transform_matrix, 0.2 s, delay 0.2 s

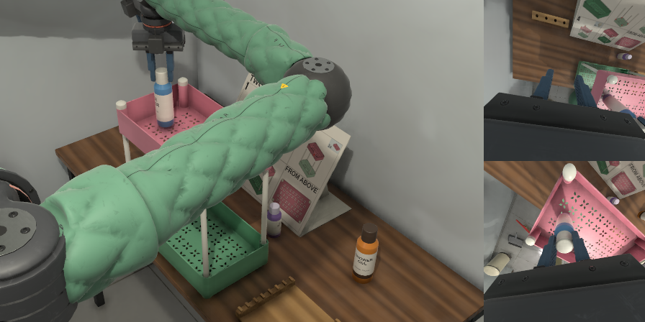R 639 337 1169, 0 0 -100, 74 -67 0, 28. L 731 525 1173, 22 -1 -98, -5 -100 0, 40. Base. Camera -27 -769 1879, 51 62 -60, 78 -63 0
right matrix: 0.670 0.742 0.004 0.639 0.742 -0.670 -0.001 0.337 0.002 0.004 -1.000 1.169; gripper: 0.028
left matrix: 0.974 -0.054 0.220 0.731 -0.052 -0.999 -0.013 0.525 0.220 0.001 -0.975 1.173; gripper: 0.040
base: 0.000 0.000 0.000

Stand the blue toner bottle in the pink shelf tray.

right matrix: 0.671 0.742 0.004 0.640 0.742 -0.671 0.000 0.336 0.003 0.003 -1.000 1.163; gripper: 0.000
left matrix: 0.974 -0.054 0.219 0.732 -0.053 -0.999 -0.013 0.525 0.220 0.001 -0.976 1.173
base: 0.000 0.000 -0.001
